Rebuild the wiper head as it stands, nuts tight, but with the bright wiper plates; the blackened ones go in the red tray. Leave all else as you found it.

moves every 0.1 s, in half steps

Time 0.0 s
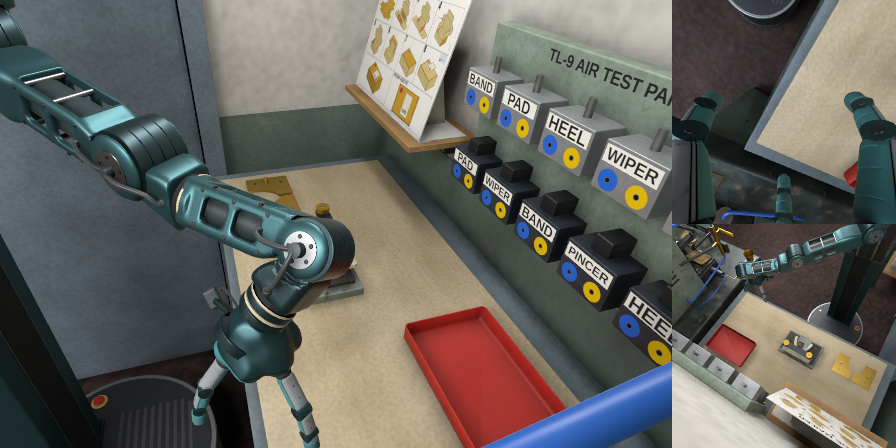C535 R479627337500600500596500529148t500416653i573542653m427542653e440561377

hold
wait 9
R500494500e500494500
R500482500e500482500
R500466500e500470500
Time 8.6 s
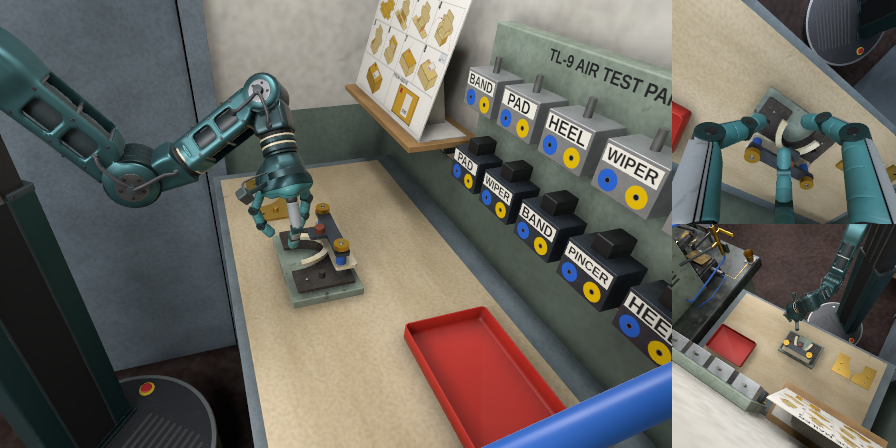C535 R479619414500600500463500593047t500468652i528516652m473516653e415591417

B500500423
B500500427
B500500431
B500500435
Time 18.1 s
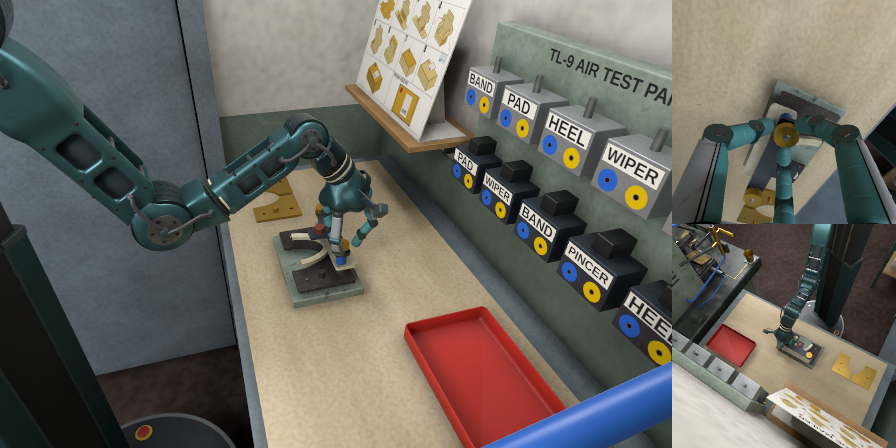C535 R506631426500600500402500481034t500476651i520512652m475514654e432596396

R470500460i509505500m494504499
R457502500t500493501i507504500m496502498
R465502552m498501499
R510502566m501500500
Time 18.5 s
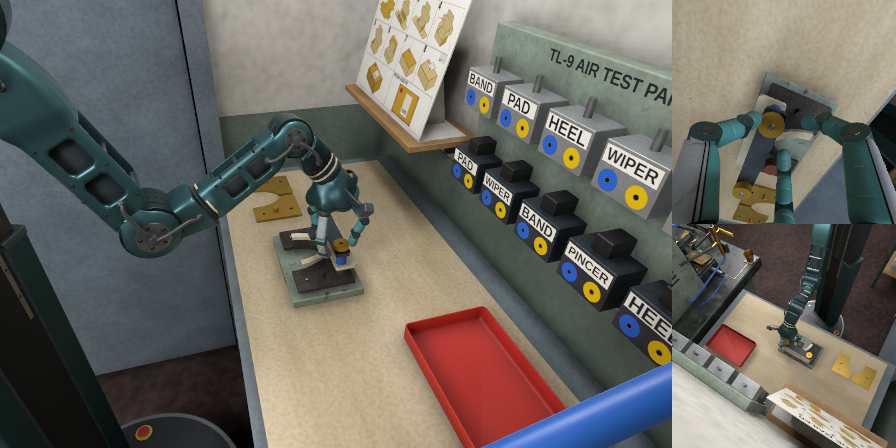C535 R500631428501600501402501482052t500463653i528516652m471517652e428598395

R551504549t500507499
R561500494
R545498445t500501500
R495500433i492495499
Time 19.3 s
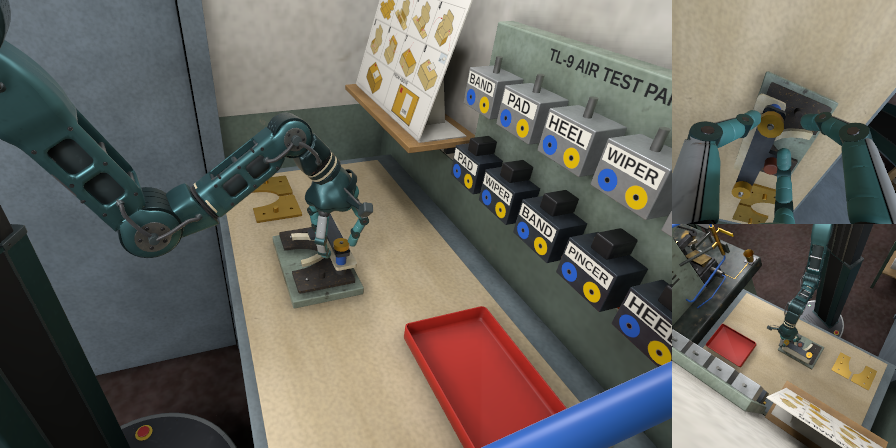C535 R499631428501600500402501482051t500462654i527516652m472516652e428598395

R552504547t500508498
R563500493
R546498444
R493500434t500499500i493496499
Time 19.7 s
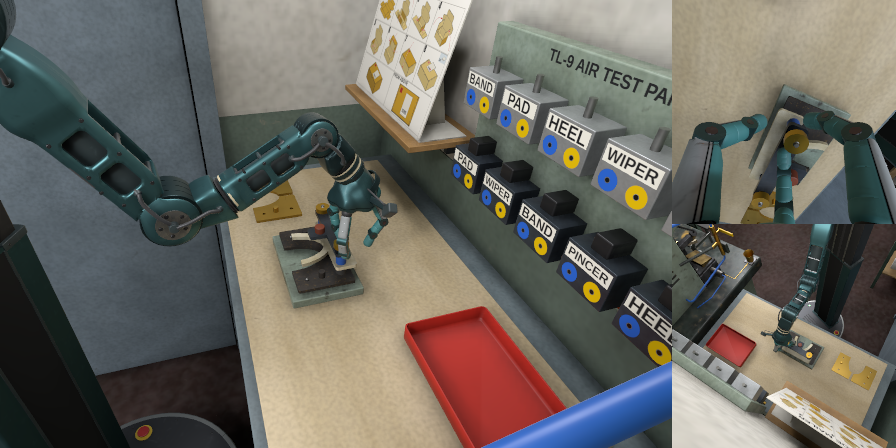C535 R510631425500600501402500482051t500468652i529517653m469518653e435594397

R443500456t500499500
R432500504i499499500
R454498554
R510500566t500501500
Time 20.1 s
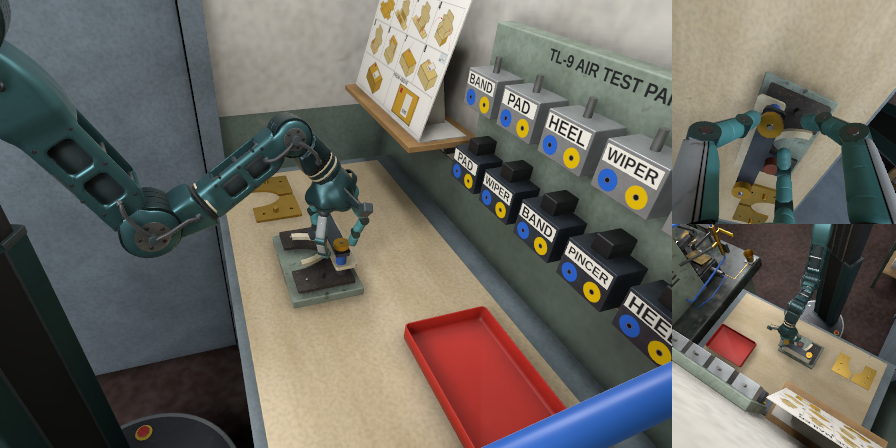C535 R499631428501600500402501482051t500462653i527516652m472516653e428598395

R553504549t500508499
R563500493
R545498445
R492500436i493496499
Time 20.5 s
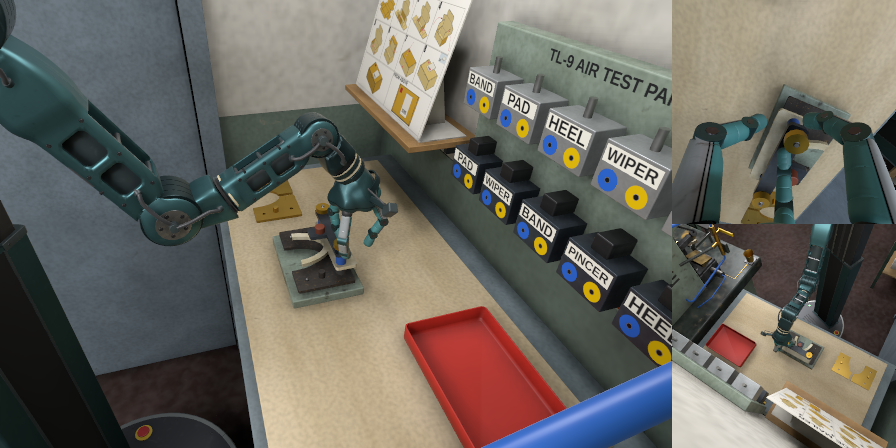C535 R510631425500600501402500482050t500468653i529517653m469518653e436594397

R443500456i498499500
R432500504
R454498554
R508500567
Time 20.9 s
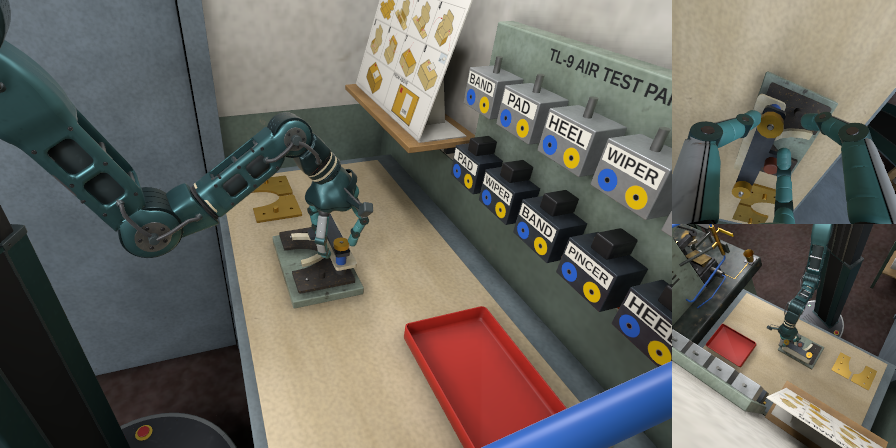C535 R499630428501600500402501482051t500462654i528516653m472516653e428598395

R552504550t500508498
R563500493
R546496444i495497499
R493500434t500499500i492496498
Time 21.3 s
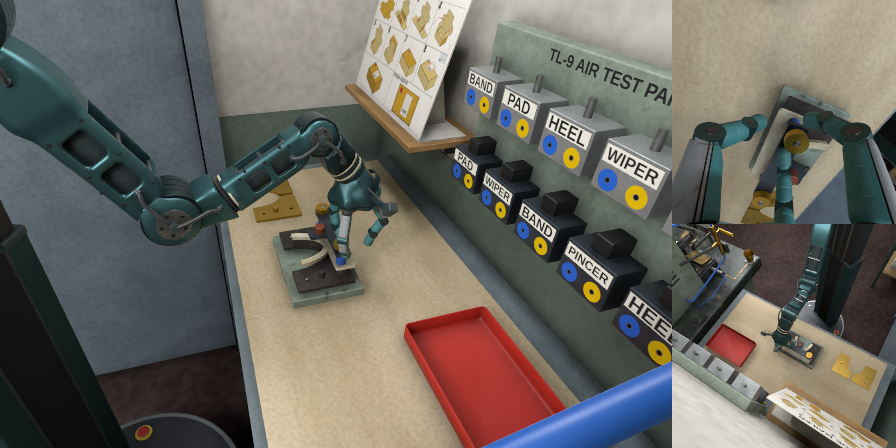C535 R510630425500600501402500482050t500468652i529517653m469518653e436594397

R443500456t500499500i498499499
R430502502
R452498555
R508500567
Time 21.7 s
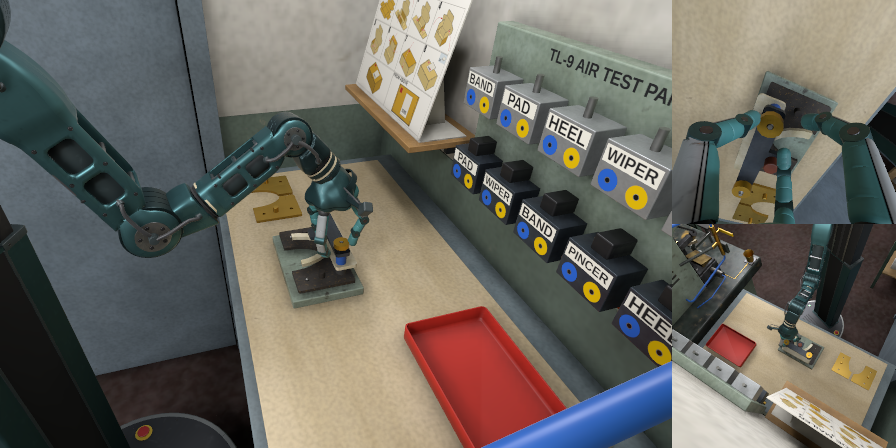C535 R499630428501600500402501482052t500462654i528516652m472516653e428598395

R553504549t500509498
R563500493t500504499
R546498444t500501500
R493500434i492496499
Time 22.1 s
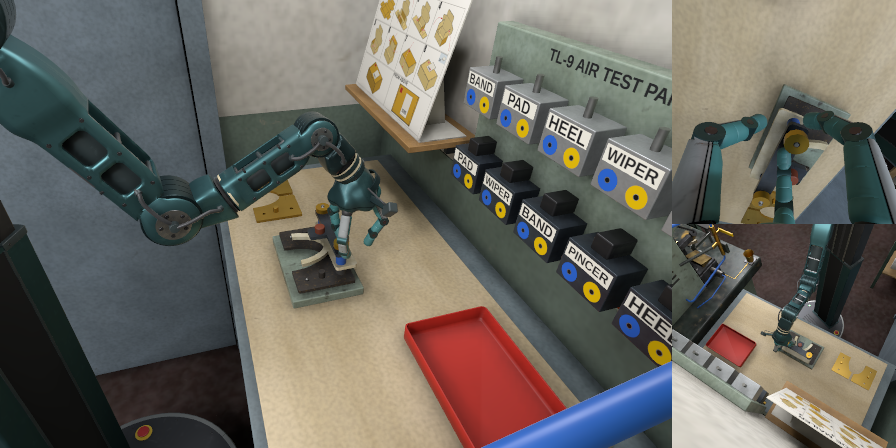C535 R510630425500600501402500482050t500468652i529517653m469518653e436594397

R443500456i497499500
R430500502
R452498555i501500500
R508500567
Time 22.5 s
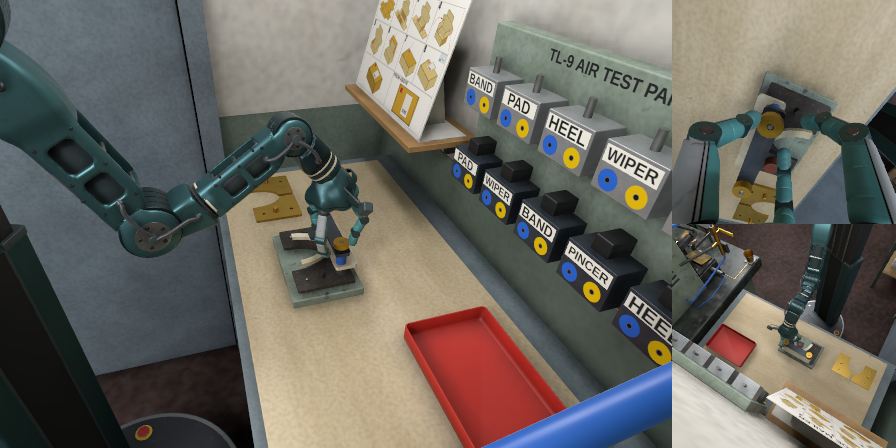C535 R499630428501600500402501482051t500462654i528516653m472516653e428598395

R553504549t500508498
R563500493
R545498445i495497499
R492500436i492496499
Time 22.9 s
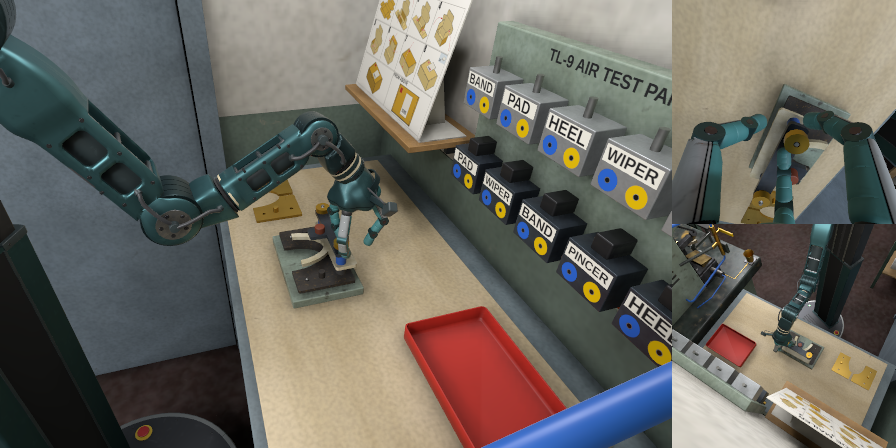C535 R510630425500600501402500482050t500468652i529517653m470518653e436594397

R443500456t500500501i497498500
R432500504i499500500
R454498554
R510500566
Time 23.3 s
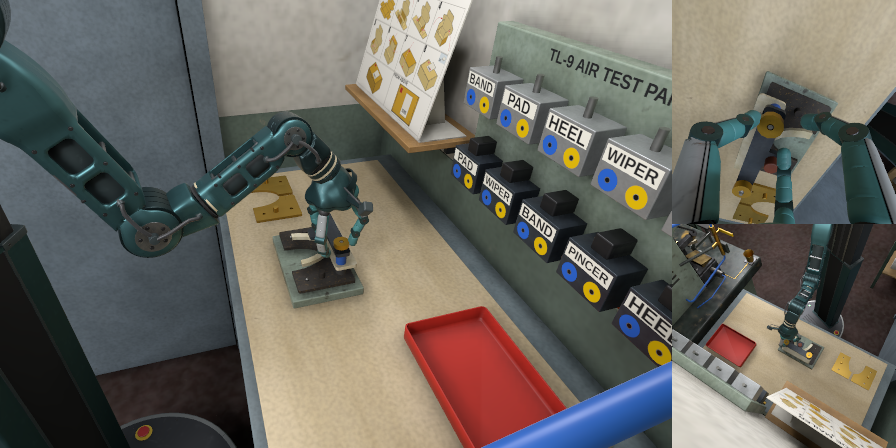C535 R499630428501600500402501482051t500462654i527516653m472516653e428598395

R552504547t500508498
R563500493
R545498445
R492500436t500499500i493496498
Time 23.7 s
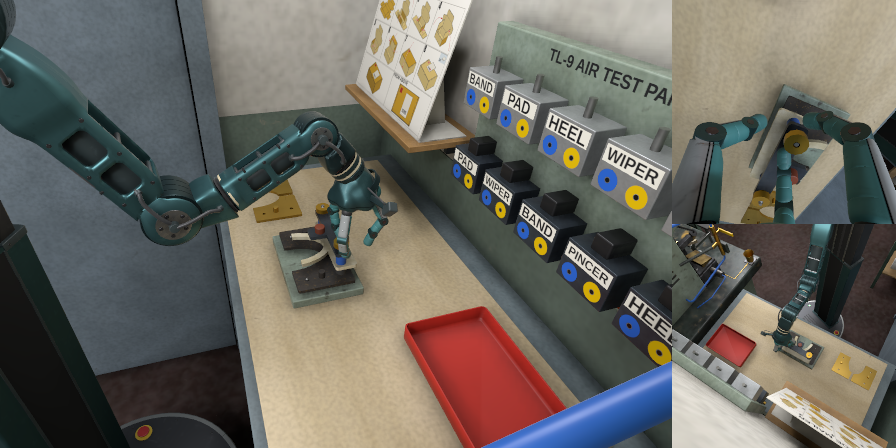C535 R510630425500600501402500482050t500468653i529517653m469518653e436594397

R443500456t500499500i498499499
R432500504
R454498554
R510500566
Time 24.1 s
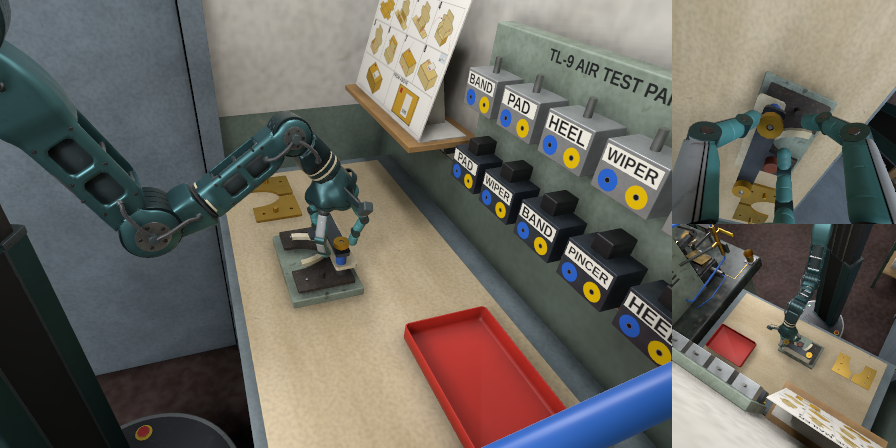C535 R499630428501600500402501482051t500462654i528516652m472516653e428598395

R553502549t500509498
R563500493t500504499
R545498445t500501500
R492500436i493496499
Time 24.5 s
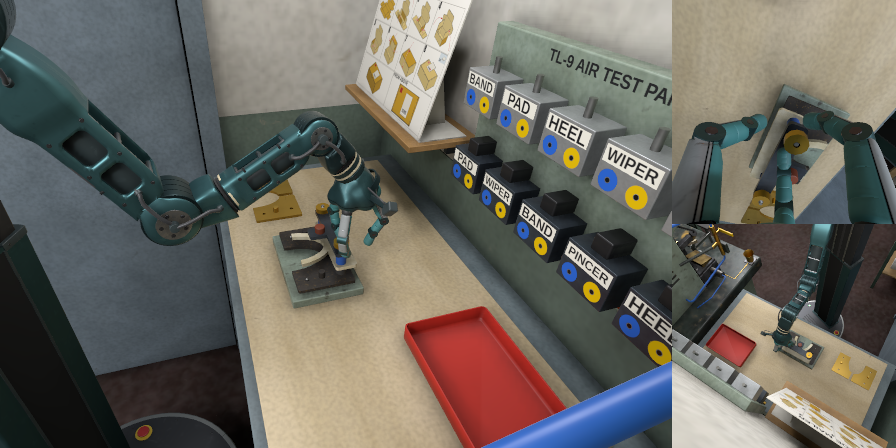C535 R510630425500600501402500482050t500468652i529517652m469518653e436594397

R443500456i498499500
R432502504
R453498552
R500500540
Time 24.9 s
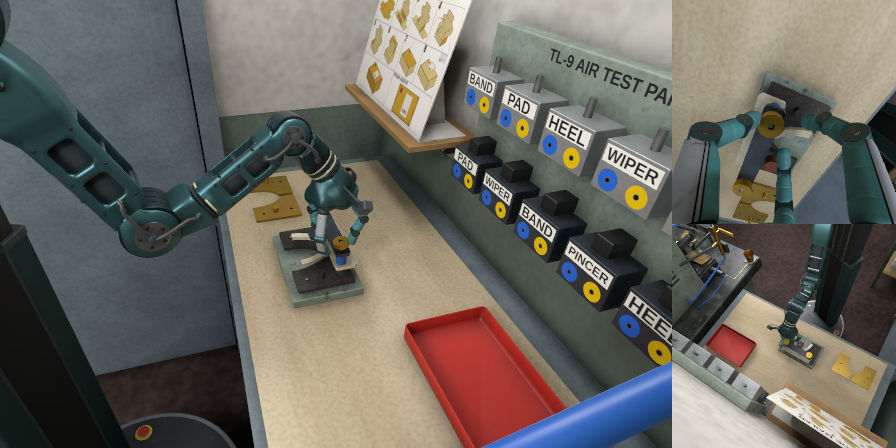C535 R499630428501600501402501482052t500462654i528516652m472516653e428598395

R534506505t500508498
R532502491t500506498
R512498492t500501500
hold
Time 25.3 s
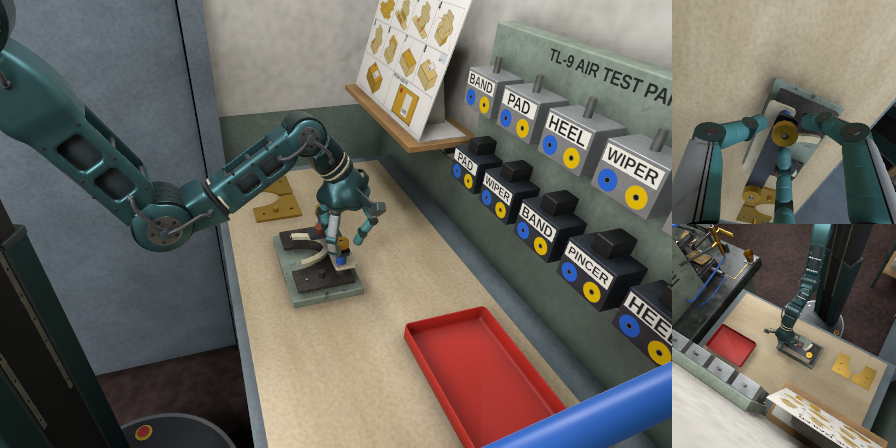C535 R504630427500600500402500482047t500469652i528516652m472516653e432596396

hold
Rt500499500
hold
hold
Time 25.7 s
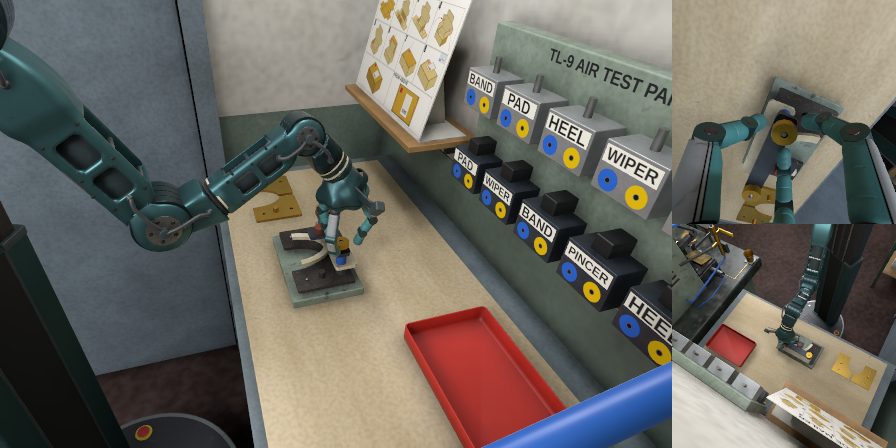C535 R504630427500600500402500482047t500468652i528516652m472516653e432596396

hold
R490498474
R479498457
R469500498
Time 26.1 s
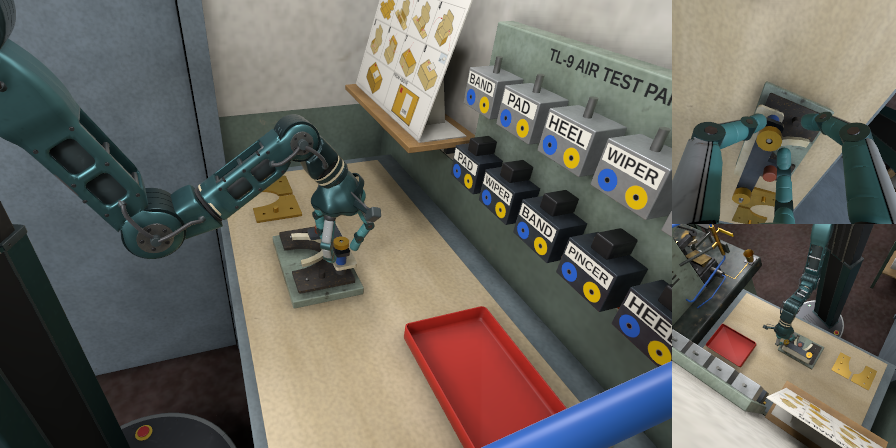C535 R501630422500600500402500482048t500467652i528516652m472516653e429598394

R472500553
R513500566
R552504545t500507499
R563500493
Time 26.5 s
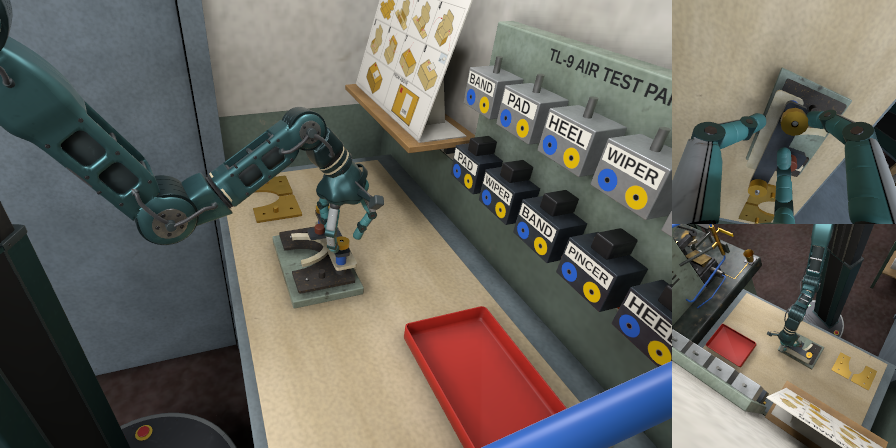C535 R506630432500600499402499482053t500468653i535520654m472516653e433595399

R545498445t500501500
R493500437i492496499
R443500456i498499500
R433500505
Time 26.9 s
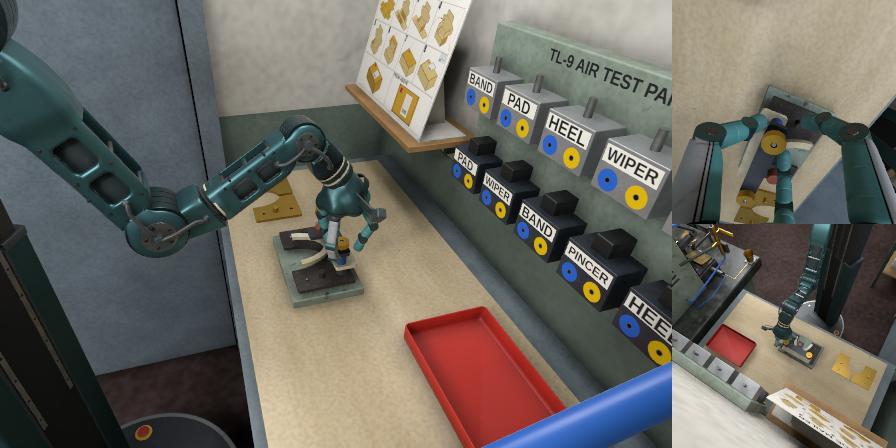C535 R502630422500600500402500482048t500468653i528516653m471517653e430597394

R455498555
R510500566
R554506546
R564500492t500503499
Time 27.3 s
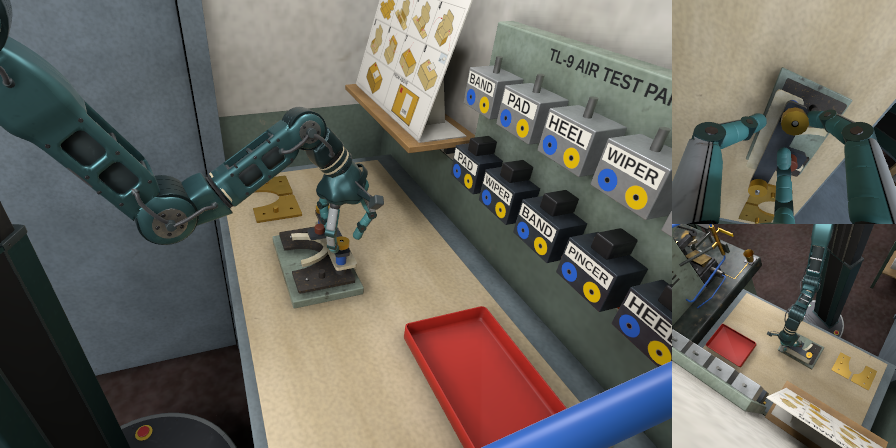C535 R506630432499600499402499482054t500468653i536521654m472516653e433595399

R547498448t500501500
R501502462i492495498
R460502497i497499499
R461502510t500499500
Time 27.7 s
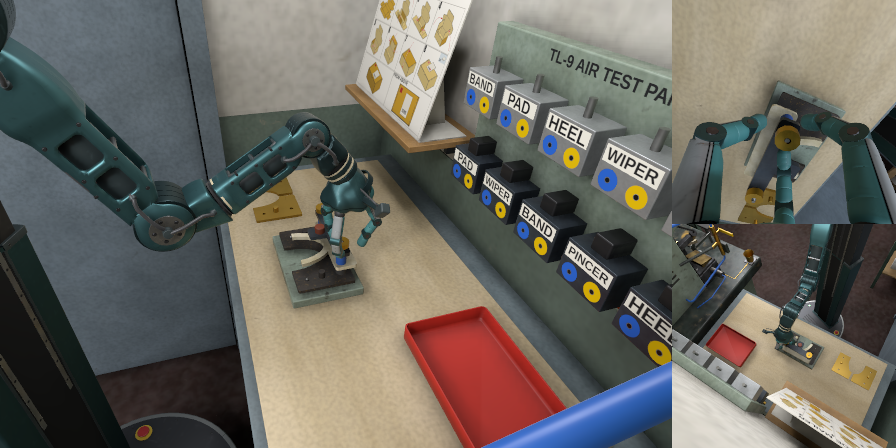C535 R505630427500600500402500482047t500468653i527516652m472516653e433596396

Ri501500500
hold
hold
hold
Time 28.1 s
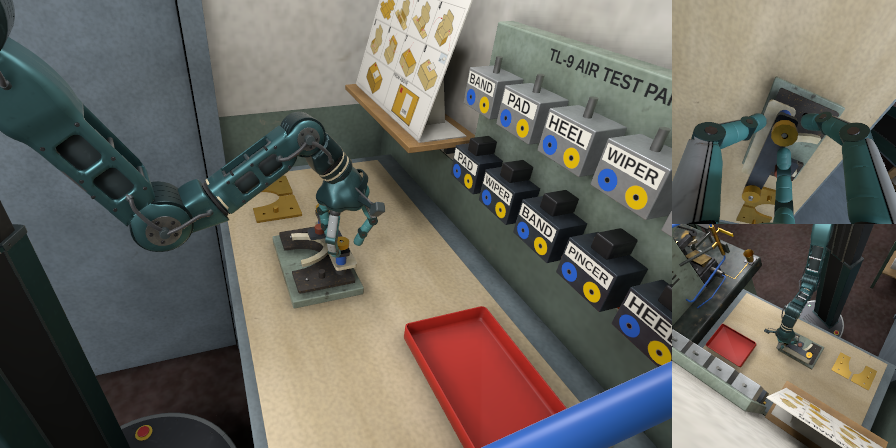C535 R504631427500600500402500482048t500467653i528516652m472516653e431596396

hold
hold
hold
hold
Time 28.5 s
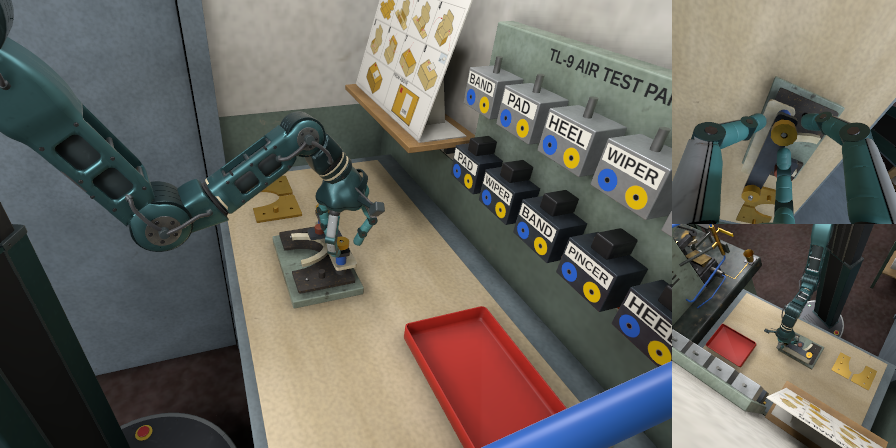C535 R504630427500600500402500482048t500467653i528516652m472516653e432596396

hold
Rt500506500i495497500m505497500
Rt500512500i491495500m510494500
Rt500502499i497499499m503498499
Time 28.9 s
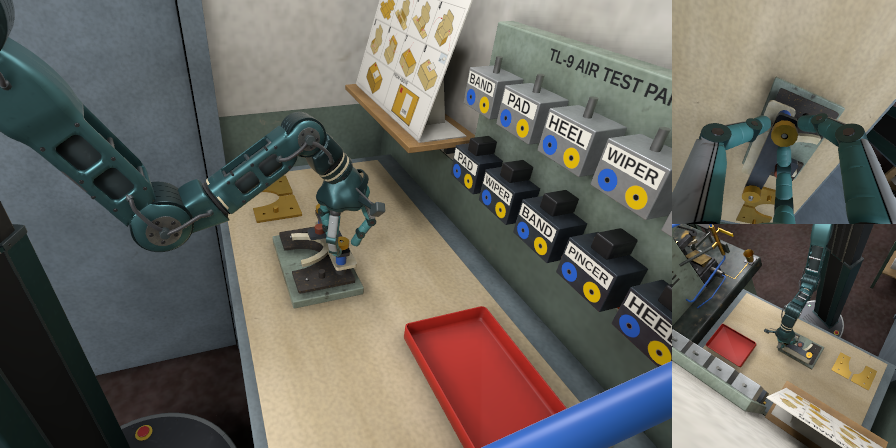C535 R504631427500600500402500482034t500475653i522513652m478513653e432596396

Rt500507498i491495497m509495497
Rt500504500i497498500m503498500
Rt500503501i498499501
Rt500499500i499500500m501499500
Rt500504497i493496496m508496496
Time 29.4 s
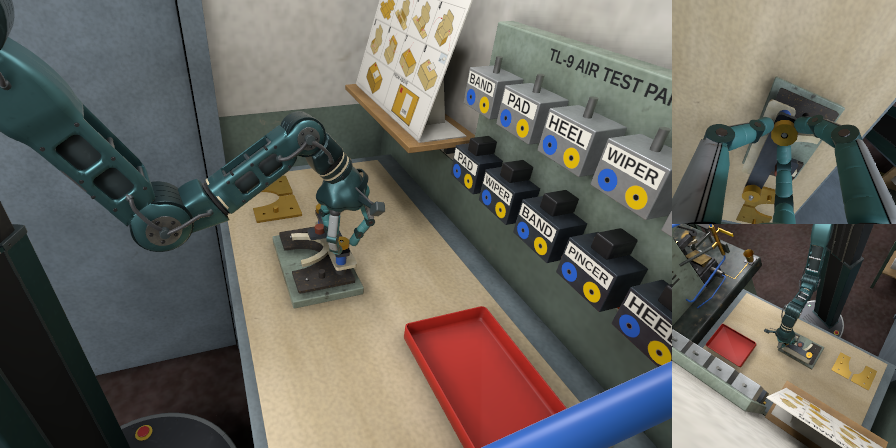C535 R504630427500600500402500482028t500477652i520511652m481511652e432596396

Rt500509495i487493493m513493492
Rt500507497i491495496m509495495
R500496500
R500492500i491495496m509495496
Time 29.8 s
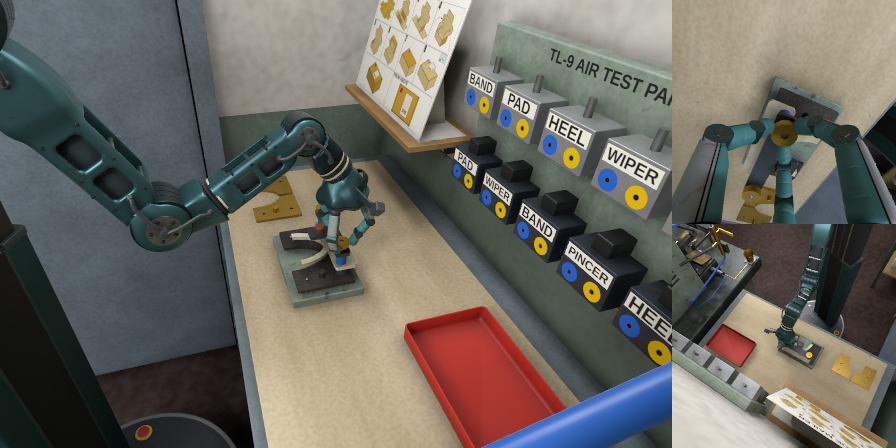C535 R504630427500600500402500482026t500478651i519511651m482510651e432596396

R500492500
Ri490494496
Rt500507497i490494495
Rm510494495
Ri489494495
R500498500m511494495
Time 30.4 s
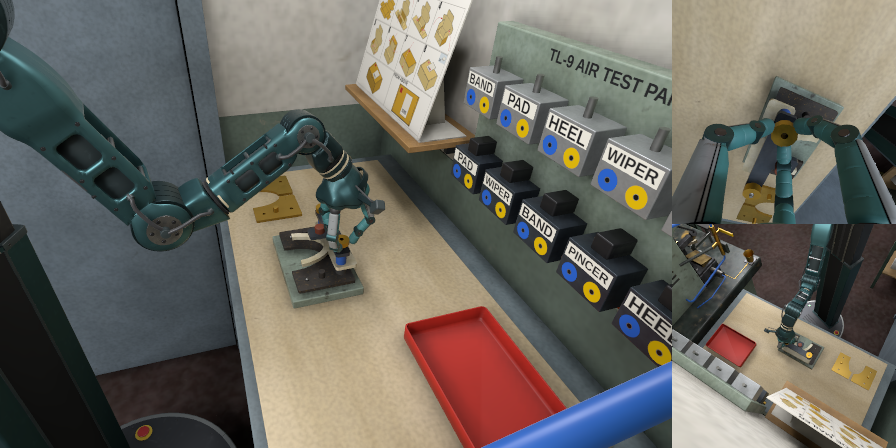C535 R504630427500600500402500482025t500478651i519511651m482510651e432596396

R500496500t500508497i488493494
R500488500
R500478500m512494494
R502470499
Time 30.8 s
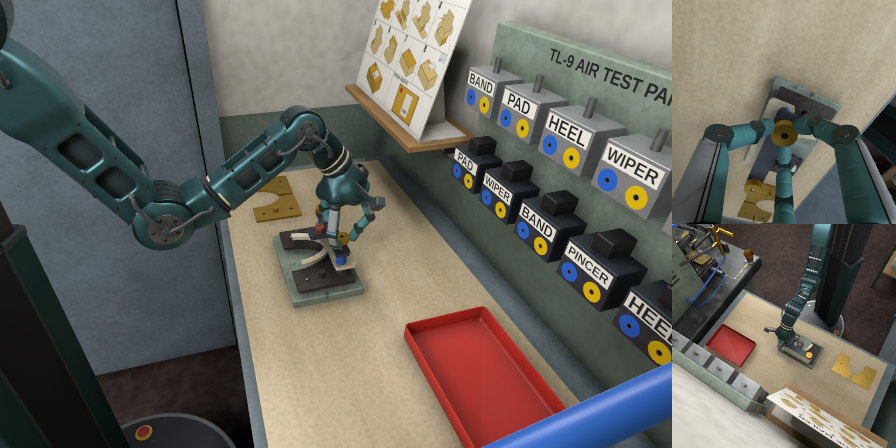C535 R504627427500600500402500482025t500479651i519511651m482510651e433596397

R503468497t500509496i487492493m513493493
R512478495500502500500m513493494
R519498491
R532514485500504500500
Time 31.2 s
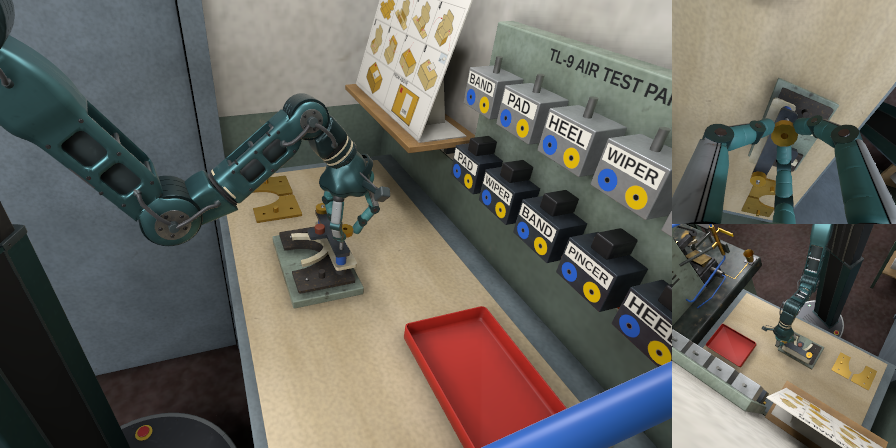C535 R506623426500600500402500482025t500479651i519511651m483510651e435594397

R545526479500508500500
R558538476500510500500
R572546469500510500500
R573548468500510500500
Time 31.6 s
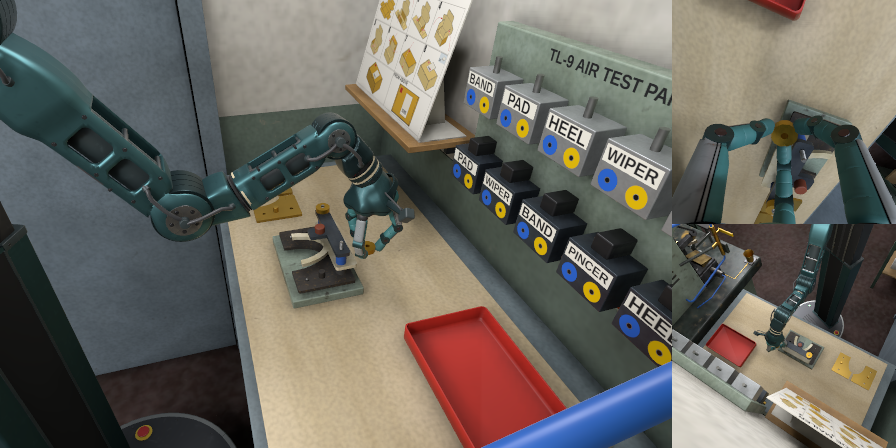C535 R519631421499600500401499489025t500479651i519511651m483510651e442591396

R567546471500510497500
R558542476500510497500
R545540479499508498500
R531544486
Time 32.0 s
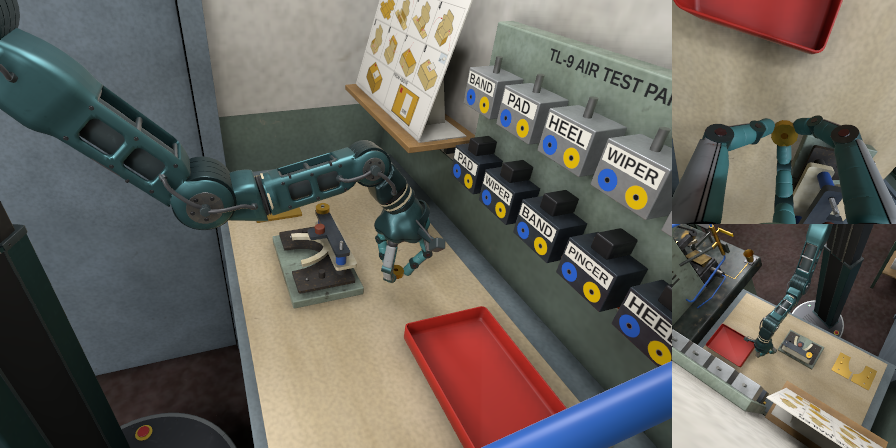C535 R532641415499600500400499496025t500479651i519511651m483510651e451584396

R518552493500502497500
R509552498
R502548499
R500538500
